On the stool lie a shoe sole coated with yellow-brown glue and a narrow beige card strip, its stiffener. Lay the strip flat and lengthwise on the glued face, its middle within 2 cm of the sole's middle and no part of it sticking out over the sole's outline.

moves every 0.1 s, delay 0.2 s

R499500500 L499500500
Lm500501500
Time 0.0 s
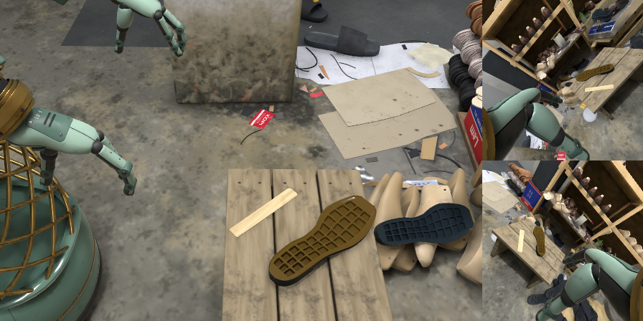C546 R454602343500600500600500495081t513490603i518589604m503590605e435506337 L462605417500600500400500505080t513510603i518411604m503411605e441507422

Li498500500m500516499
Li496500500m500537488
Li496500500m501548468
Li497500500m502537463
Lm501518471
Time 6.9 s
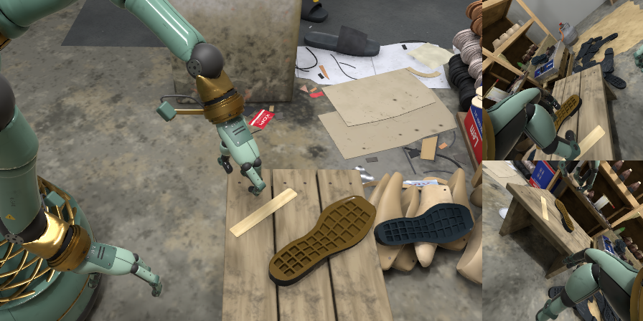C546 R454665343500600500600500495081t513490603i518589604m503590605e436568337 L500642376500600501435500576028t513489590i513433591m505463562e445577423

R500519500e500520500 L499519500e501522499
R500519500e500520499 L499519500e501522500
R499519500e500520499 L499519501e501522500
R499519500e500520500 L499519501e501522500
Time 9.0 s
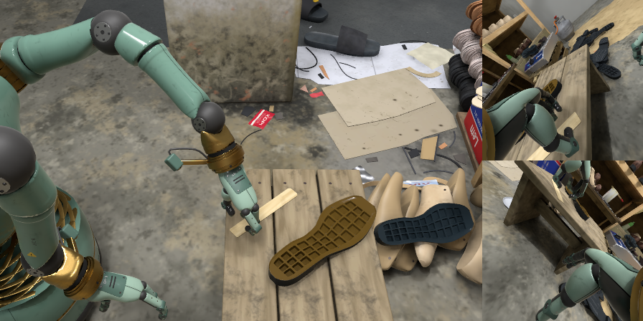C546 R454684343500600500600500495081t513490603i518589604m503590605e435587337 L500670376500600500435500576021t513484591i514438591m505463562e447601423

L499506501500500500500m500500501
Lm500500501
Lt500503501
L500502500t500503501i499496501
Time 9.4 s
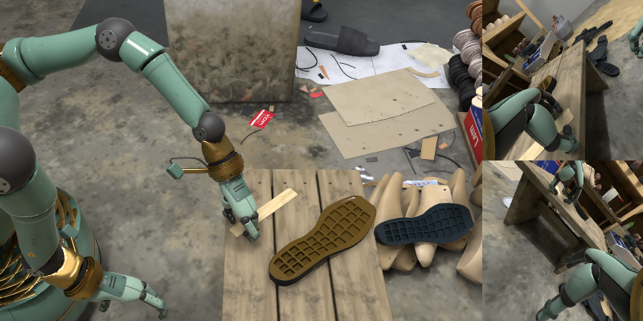C546 R454684343500600500600500495081t513490603i518589604m503590605e435587337 L500674376500600499436501577016t514481590i514441590m505463562e448604423

Li499496502
Lt500503501
Lt500497501i500503502
Li500504501
Li500504501
Lt501496500i501505500
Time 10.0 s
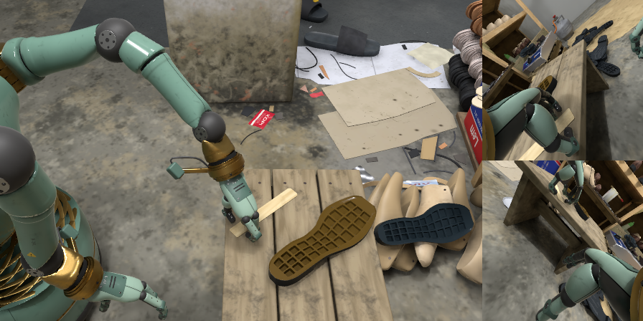C546 R454684343500600500600500495081t513490603i518589604m503590605e435587337 L500674375500600499436501577020t514483590i514439591m505463563e448604423

Li501505500
Li501505500
Lt500497500i500504501
Li500504501
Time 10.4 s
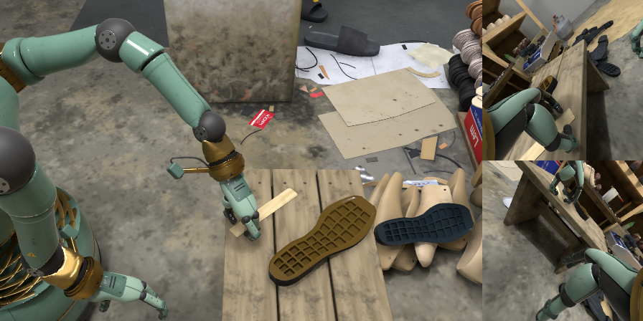C546 R454684343500600500600500495081t513490603i518589604m503590605e435587337 L500674376500600499436501576013t514479591i515444591m505463562e448604423

Lt500501500i499500500
Lt500499499i500502499m500500499
Lt500498499m500500497
Lt500497499i500503499
Lm500500497
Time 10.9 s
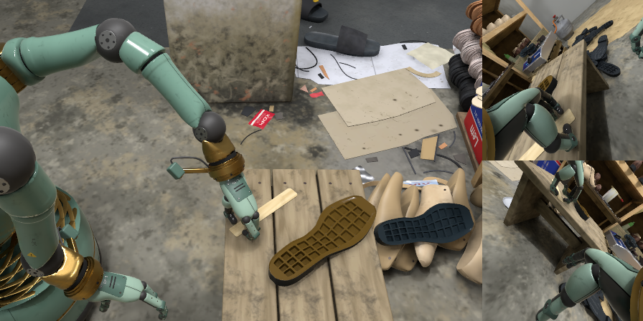C546 R454684343500600500600500495081t513490603i518589604m503590605e435587337 L500674376500600499436501576011t514478590i515446591m505463561e448604423

Lm500500497
hold
L499502500
L499500500m500500498
L499497500
L499493500
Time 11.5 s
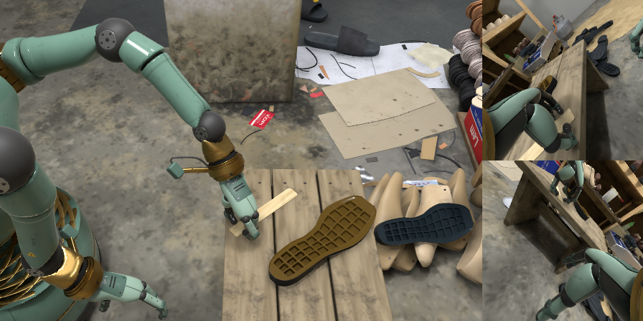C546 R454684343500600500600500495081t513490603i518589604m503590605e435587337 L500674376500600499436501577010t514477590i515446591m505463557e448604423

L499489500500500498500
L499485500500501494500
L500482499501502491500
L504478495501502489500
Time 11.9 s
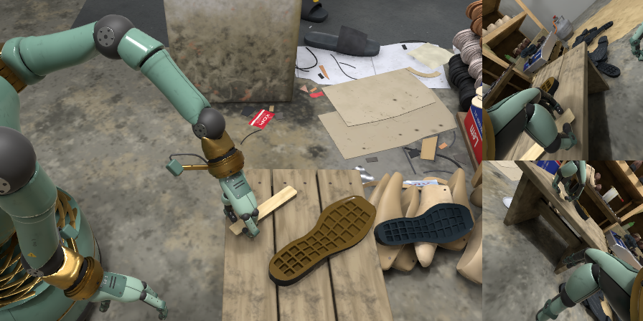C546 R454684343500600500600500495081t513490603i518589604m503590605e435587337 L500671376501600500436501577010t514477590i515446591m505463556e447602423

L509478491501502488500
L515483487501502488500
L520489483501502488500
L523495481501503487500
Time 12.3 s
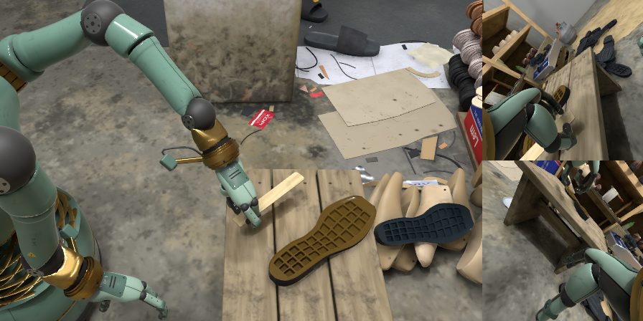C546 R454684343500600500600500495081t513490603i518589604m503590605e435587337 L502662374517599501439510578010t514477590i515446591m505463556e444595421

L523498481501503487500
L521500483500502487500
L519502484500502487500
L516503486501502487500
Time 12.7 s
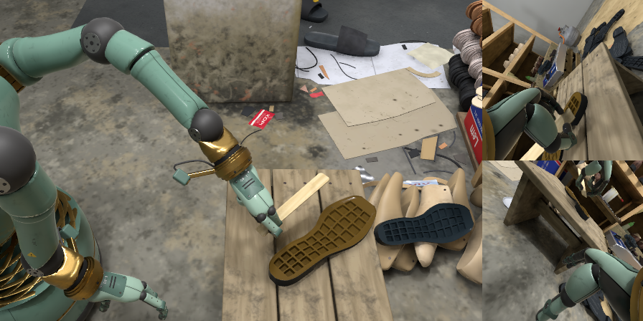C546 R454684343500600500600500495081t513490603i518589604m503590605e435587337 L514659364537593501445520581010t514477590i515446591m505463556e446603412

L513503489501502488500
L510504492501502491500
L507505494500501493500
L503505497
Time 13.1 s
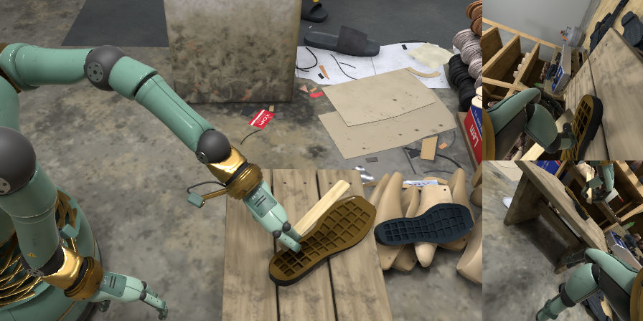C546 R454684343500600500600500495081t513490603i518589604m503590605e435587337 L521660359551586501452528583010t514477590i515446591m505463556e446609407

L500504499
hold
hold
L499503501499499501500
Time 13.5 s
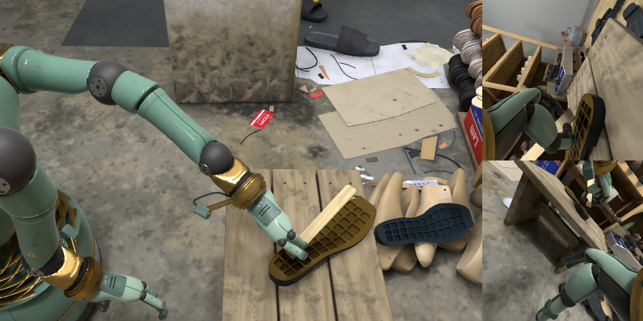C546 R454684343500600500600500495081t513490603i518589604m503590605e435587337 L523662357556583501454531583010t514477590i515446591m505463556e446613406

L499507501497497503500
L499508501496496504500
L500508501496496504500
L500507501497496504500
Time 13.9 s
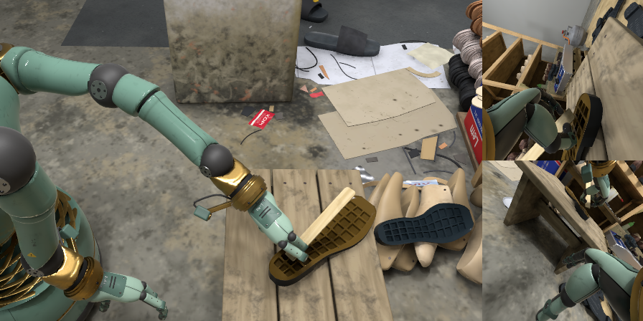C546 R454684343500600500600500495081t513490603i518589604m503590605e435587337 L523664357554584500451531581010t514477590i515446591m505463556e447616405

L499505501498496503500
L498504501
L498503500
hold
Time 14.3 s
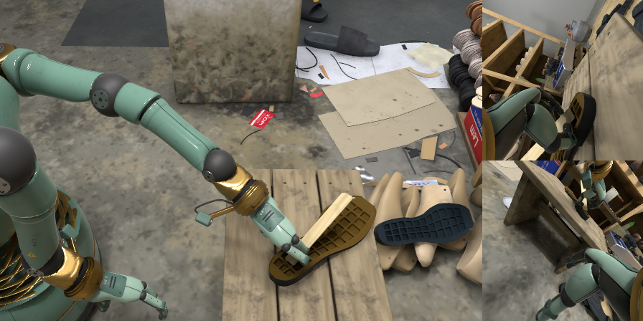C546 R454684343500600500600500495081t513490603i518589604m503590605e435587337 L524667358549587499445532577010t514477590i515446591m505463556e446619404

hold
hold
Lt500499500i501503499
L499500501t500501500i500501500
Lt500502500i500498500
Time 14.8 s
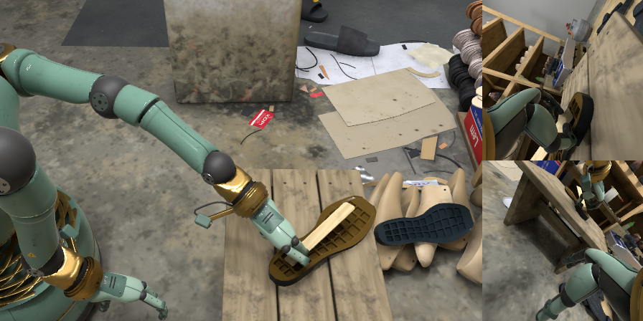C546 R454684343500600500600500495081t513490603i518589604m503590605e435587337 L523668357549587499445532577010t514477590i514445592m505463556e446619404

Lt499503501i499497500
L499500501499500500500t499505501i499495500
Lt499506502i499495500m500500502
Lt500507501m500500504
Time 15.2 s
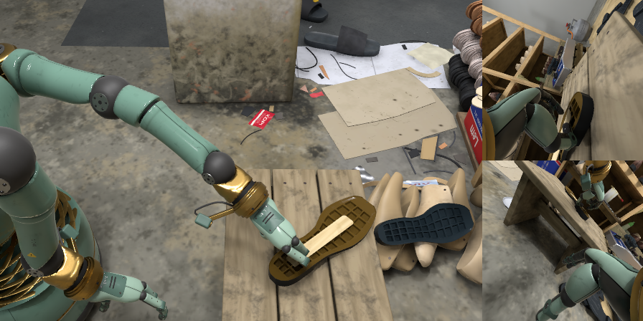C546 R454684343500600500600500495081t513490603i518589604m503590605e435587337 L523668357549587499445532577011t514478590i514444592m505463556e446619404

Lt500506500m500500505
Lt501506500m500500504
L498501500m500500503
L498498500
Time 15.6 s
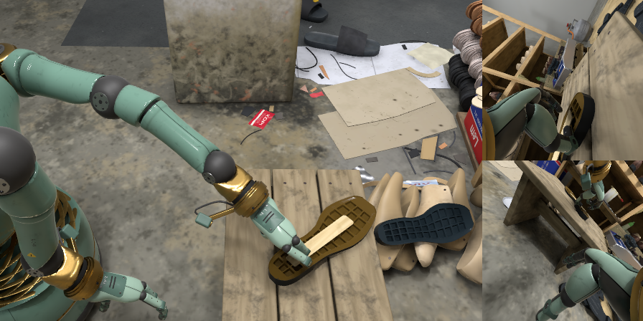C546 R454684343500600500600500495081t513490603i518589604m503590605e435587337 L524667358549587499444532577018t513482590i514439592m505463559e446619404

L498493500
L498486501500500500500t500512501i499490501
L498478501t499513507i499485507
L494471502t499510506i499487506
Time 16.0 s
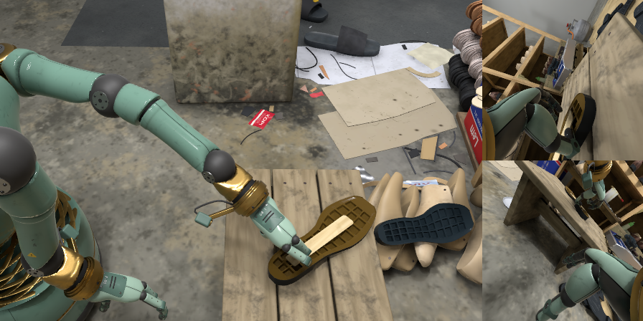C546 R454684343500600500600500495081t513490603i518589604m503590605e435587337 L523666357549587499444532577022t514486590i514439592m505463562e446618404

L489465505t499504505
L483465509
L479470511
L479476511
